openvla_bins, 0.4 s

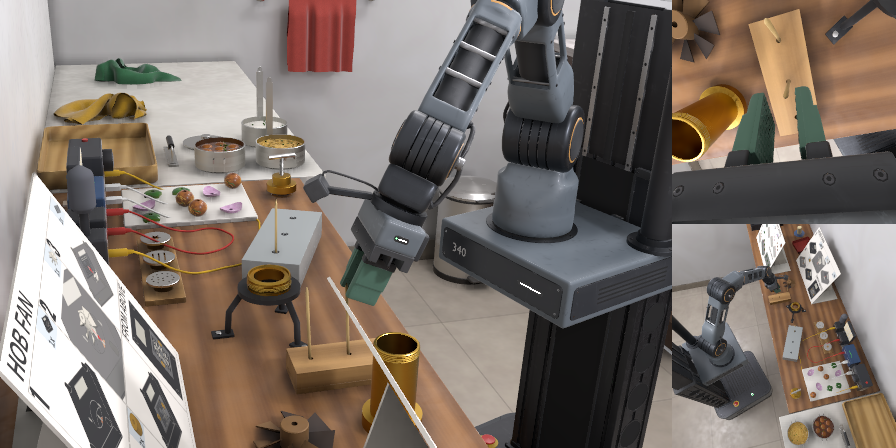R 30 77 996, -40 88 26, -20 -36 91, 22. Base. Camera 576, 3 -92 -38

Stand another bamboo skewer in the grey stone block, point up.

127 150 136 128 129 127 59 128 128 128
